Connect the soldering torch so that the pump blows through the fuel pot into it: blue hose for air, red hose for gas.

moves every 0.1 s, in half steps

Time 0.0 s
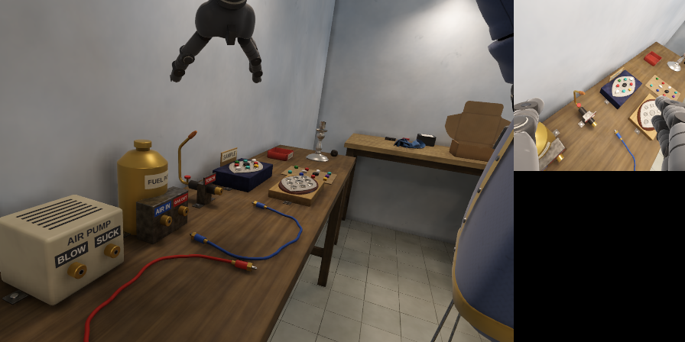C517 R477496429483568572593486534152t500408677i515590678m485590678e566383422

R501498497
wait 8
Rt500501500i500499500m500499500
R502498487t500509500i500491500m500491500
R502498476t500512500i500488500m500488500
R501496480t500511499i500489499m500489499
R501496491t500508499i500490499m500490499
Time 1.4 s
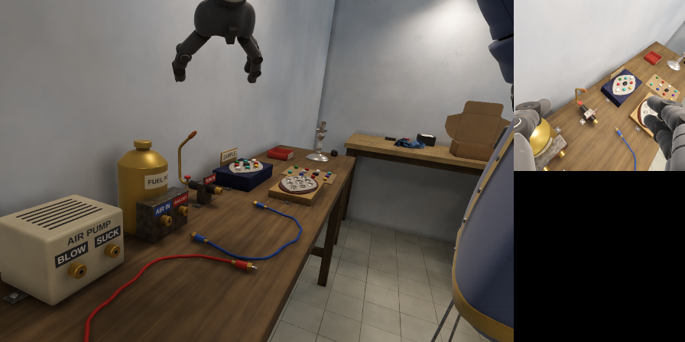C517 R477496426483567572593486534133t500421677i515577678m485577678e566383420

Rt500507500i500489500m500489500
Rt500506500i500488500m500488500
Rt500506500i500488500m500488500
Rt500507500i500488500m500488500
Rt500508500i500488500m500488500
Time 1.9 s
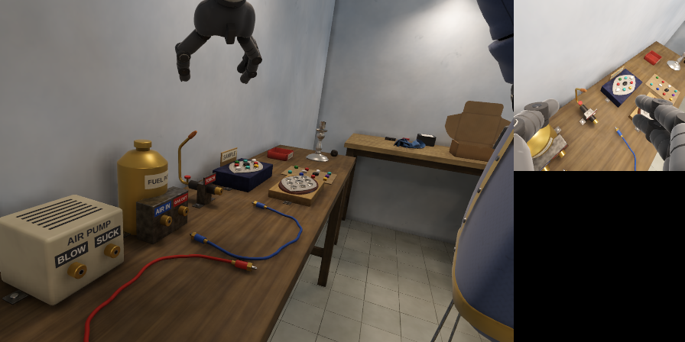C517 R477496426483568572593486534106t500431677i515559678m485559678e566383420

R503496497t500508500i500488500m500488500
Rt500509500i500488498m500488498
R501496497t500509500i500488493m500488493
Rt500510500i500488488m500488488
Rt500510500i500487485m500487485
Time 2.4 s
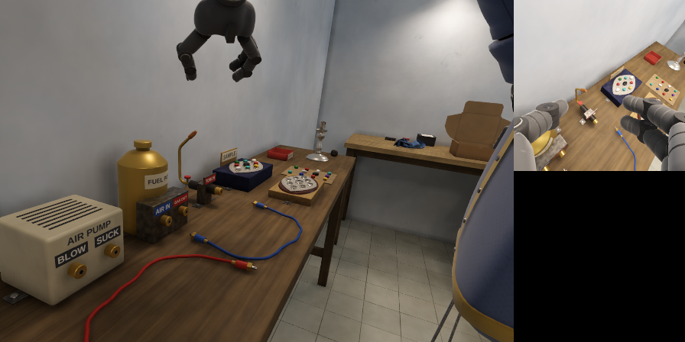C517 R477496426483568572593486534072t500445677i515539669m485539669e566383420

Rt500510499i500489489m500489489
Rt500512491i500490494m500490494
Rt500512486i500491498m500491498 B500504508
Rt500511484i500494499m500494499 B501511525
Rt500510490i500496500m500496500 B501518542
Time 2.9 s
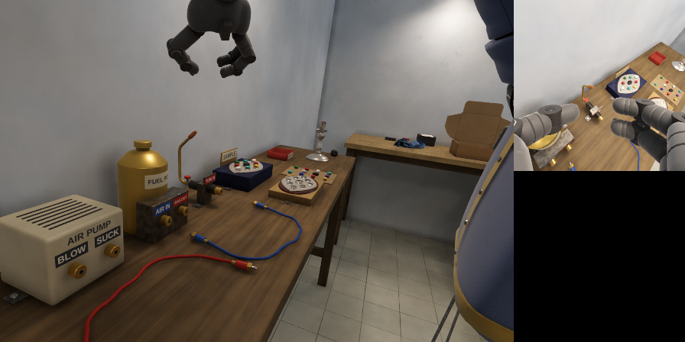C517 R472495417480568571591487539039t500464661i515525660m485525660e562383417

Rt500508495i500498500m500498500 B502523553
Rt500507499 B502524554
Rt500506500 B501520546
Rt500502500 B501513529
Rt500503500
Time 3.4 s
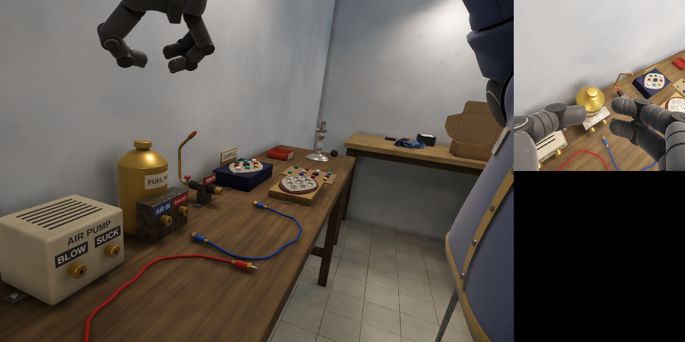C517 R457496382470567568584486552029t500472659i515524660m485524660e546383396

hold
hold
hold
hold
hold
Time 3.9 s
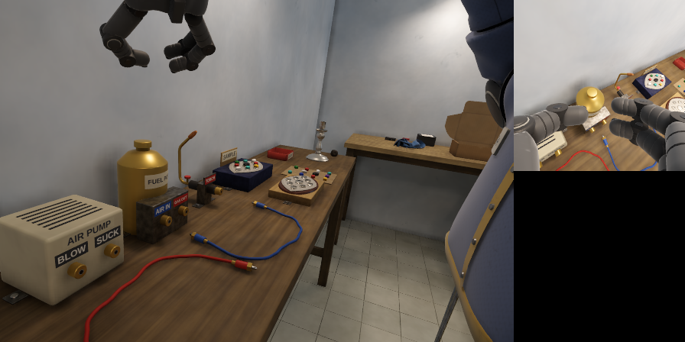C517 R458496383470568567584486552027t500474659i515524660m485524660e546383396

hold
hold
R515512505491508510500e508492512
R527528511480516520500e523482524
R536536517467522527500e540470547
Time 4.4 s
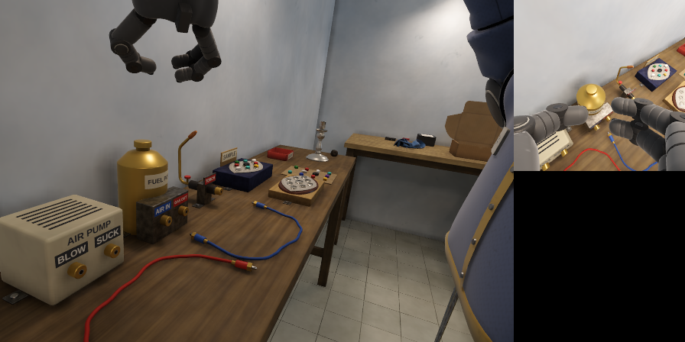C517 R461500385468571563589499546027t500474659i515524660m485524660e549381398

R538536516455524529500e534478594
R534534518449526529500e519494642
R529534517446528528500e510512664
R527532516446528526500e511524666
R528530513445530524500e516534662
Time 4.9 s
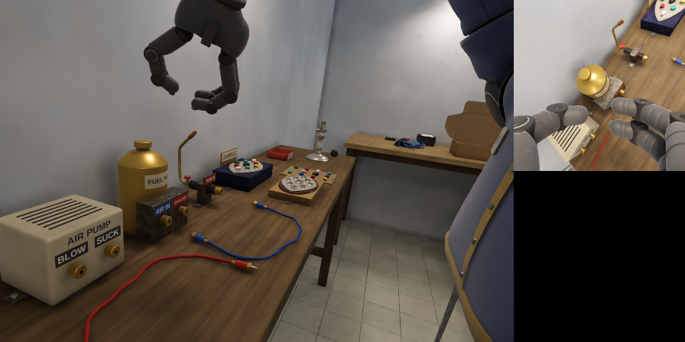C517 R469510389460584536592538514027t500474659i515524660m485524660e555379430

R529530509446532521500e517542653
R527532510447536517500e515548643
R525532510448538514500
R523532511450540514500
R525534510453542512500
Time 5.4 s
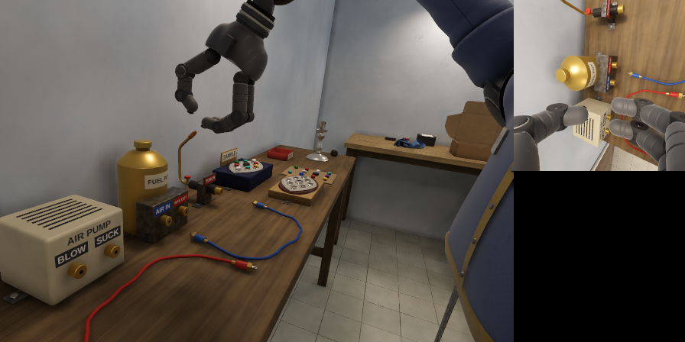C517 R474518392454588512582547467027t500474659i515524660m485524660e560391465

R525534510455546510500e513554591
R524536508456548507500e511550577
R524538508459550504500e502556570
R526540508463552503500e491564563
R524540508465554502500e488558551
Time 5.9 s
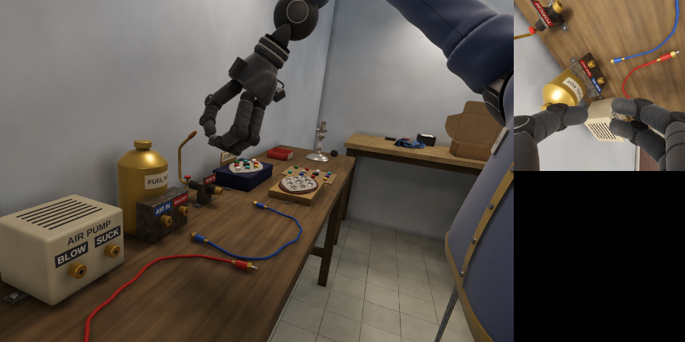C517 R481529395450587499549527417027t500474659i515524660m485524660e561405483

R522542507466556499500e487544534
R522544507466556499500e487534522
R521546505468556499500
R521548505469558496500
R519552506470558494500
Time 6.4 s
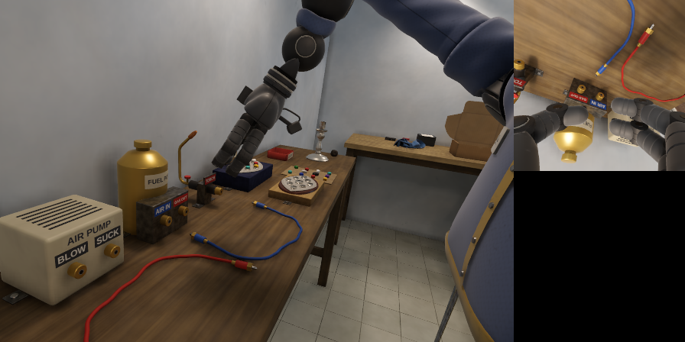C517 R486542397451587499499498400027t500474659i515524660m485524660e556414488

R517556505472556493500e474538509
R513560502473554490500e470540506
R508560499476550492500e469544507
R504554499481540494500e471544508
R504544499486530497500e477538508
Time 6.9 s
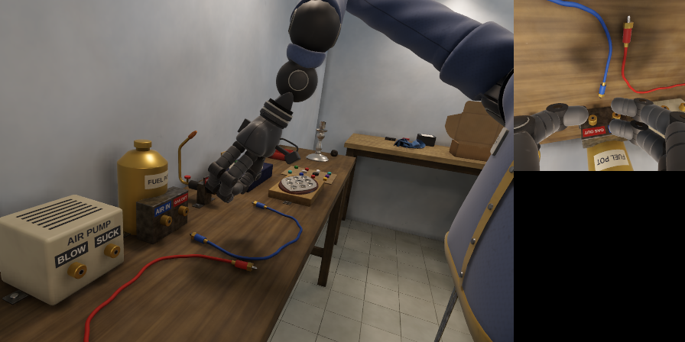C517 R489557398456590500457479412027t500474659i515524660m485524660e547424489

R501524497493516498500e486524509
Re496512508
R501498497500500500500
hold
R499498498501500497500
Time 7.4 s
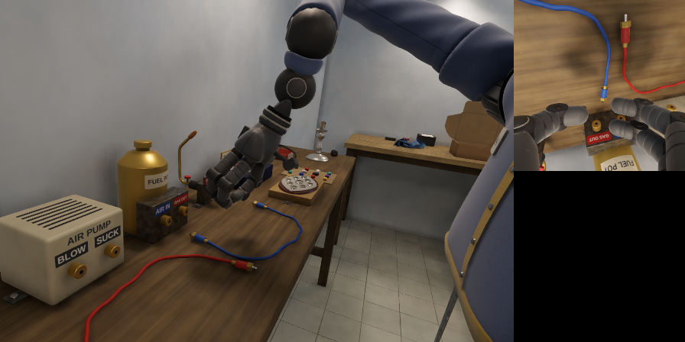C517 R489560398457590500453477415027t500474659i515524660m485524660e546427489

R490506495501500485500
R478514493501500468500
R472520493500500453500
R472522493500498447500e455518463
R467534491501498455500
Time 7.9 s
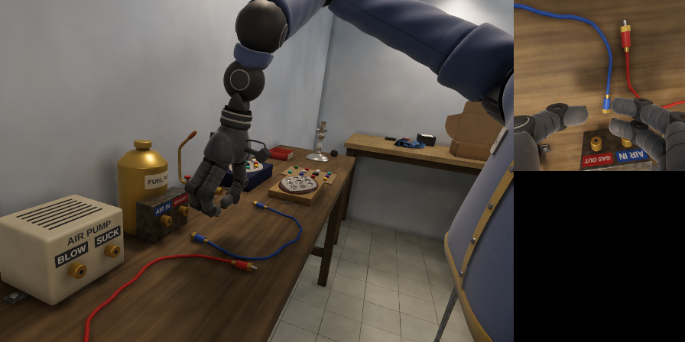C517 R483565397491600500448495414027t500474659i515524660m485524660e539429484

R462548488500500470500
R467570491501500485500
R472578493e455558480
R485564495e471544489
R497542497e484530497
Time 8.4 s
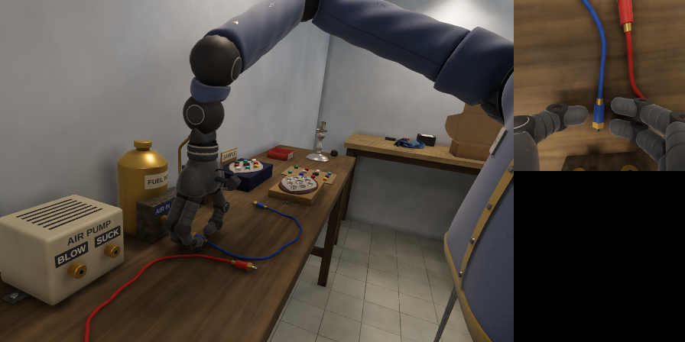C517 R476582396501600500448501414027t500474659i515524660m485524660e526441476

R501520497
hold
hold
R501502497t500503500i500497501m500497501
R501500497t500504501i500496501m500496501
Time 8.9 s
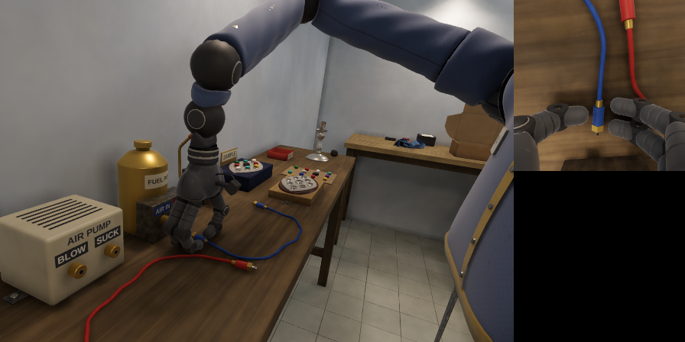C517 R476583395500600500448500414024t500476658i515522660m485522660e525443476

Rt500504500i500496500
Rt500504500i500495500m500495500
Rt500503500i500495500m500495500
Rt500503500
Rt500503500i500496500m500496500
